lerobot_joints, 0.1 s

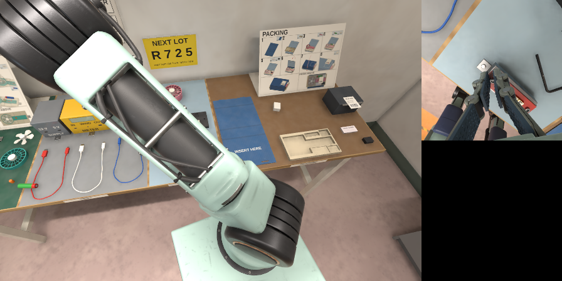R joints -45 45 -32 124 59 27 99, 400 119 53, 1 1 -100, 73 -68 0, 9. Torso joints 430. Base. Camera -13 111 754, 52 -19 -83, -35 -94 0
{"j1.pos": -45.3, "j2.pos": 45.1, "j3.pos": -31.8, "j4.pos": 124.3, "j5.pos": 58.7, "j6.pos": 26.6, "j7.pos": 99.0, "grip.pos": 6, "t1.pos": 429.6, "forward.pos": 0.0, "left.pos": 0.0, "turn_left.pos": 0.0}

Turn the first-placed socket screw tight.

{"j1.pos": -48.6, "j2.pos": 46.7, "j3.pos": -35.5, "j4.pos": 124.1, "j5.pos": 61.6, "j6.pos": 28.8, "j7.pos": 113.8, "grip.pos": 0, "t1.pos": 429.8, "forward.pos": -0.1, "left.pos": 0.0, "turn_left.pos": 0.0}
